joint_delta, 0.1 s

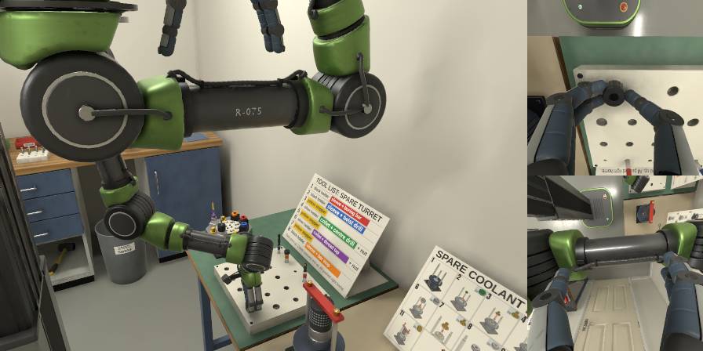R joints 0 79 129 0 111 0, 258 -224 1615, 0 0 -100, 100 0 0, 126, tips 0 -75 146, 12 74 147, -12 74 147. L joints -32 4 76 -35 -99 -63, 423 85 861, 0 0 -100, 9 100 0, 25, tips 0 21 145, 12 -21 147, -12 -21 146. Torso joints 812. Base. Camera 85 -691 1639, 41 82 -39, 90 -44 0

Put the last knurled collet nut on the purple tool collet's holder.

R499500500500500500500 L549478563495468473485t500494498i500505499m500504499 B500500500
